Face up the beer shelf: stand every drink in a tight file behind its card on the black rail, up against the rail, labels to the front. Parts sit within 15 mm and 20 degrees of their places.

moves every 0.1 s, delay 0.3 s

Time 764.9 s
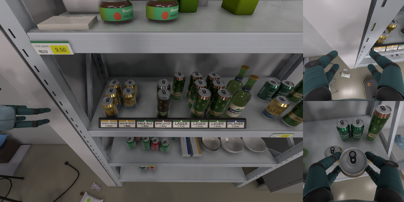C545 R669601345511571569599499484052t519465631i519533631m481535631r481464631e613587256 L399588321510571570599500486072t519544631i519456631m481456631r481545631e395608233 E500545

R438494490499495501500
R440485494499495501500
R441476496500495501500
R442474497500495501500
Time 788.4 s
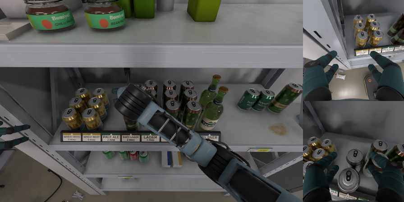C545 R480589348479558579597500526074t518454631i519545631m481545631r481455631e549600284 L392588304510571570599500486076t518546631i519454631m481454631r481546631e400607218 E500545

R567499475496485498500e561507474
R567499475496486497500
R568499475496487497500
R569499475497487497500
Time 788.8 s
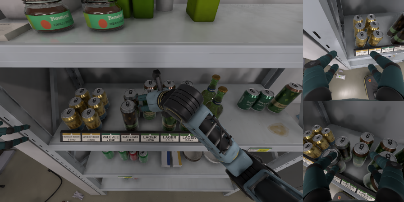C545 R500588340464562570589501545075t518454631i519546631m481545631r481454631e569605279 L392588304510571570599500486076t518546631i519454631m481454631r481546631e399607218 E500545

R570499476497486497500
R570499475497487497500
R569499475497488497500
R568499476497493497500
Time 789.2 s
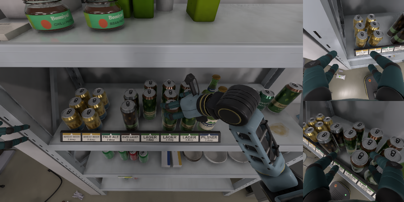C545 R520588332456565562582501557075t518454631i519546631m481545631r481454631e589606267 L392588304510571570599500486076t518546631i519454631m481454631r481546631e399607218 E500545

R566499479497499497500
R560499487497507497500
R553500497498514498500
R547500507499519498500
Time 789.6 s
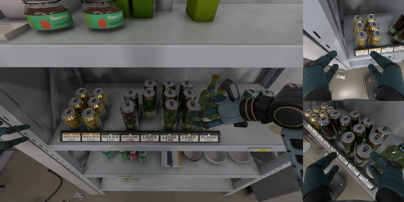C545 R543588324450568554574500568075t518454631i519546631m481545631r481454631e602604251 L392588304510571570599500486076t518546631i519454631m481454631r481546631e399607218 E500545

R543500514499523499500
R543500518500525499500
R543500520500526500500
R543500521501526500500
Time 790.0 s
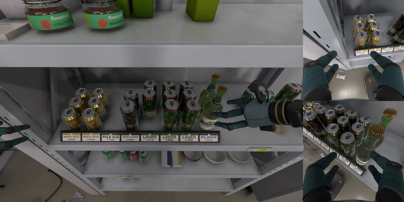C545 R564588323460570559583500556075t518454631i519546631m481545631r481454631e605604241 L392588305510571570599500486076t518546631i519454631m481454631r481546631e399607219 E500545

R542499522502526500500
R538499522504525500500
R533500522505525500500
R529500521506525500500
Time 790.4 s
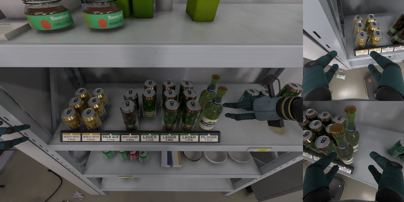C545 R578588330478570568595501530075t518454631i519546631m481545631r481454631e606603241 L392588305510571570599500486076t518546631i519454631m481454631r481546631e399607219 E500545

R526500521507525500500
R525500520507525499500
R524500520507525498500
R522500520507525498500
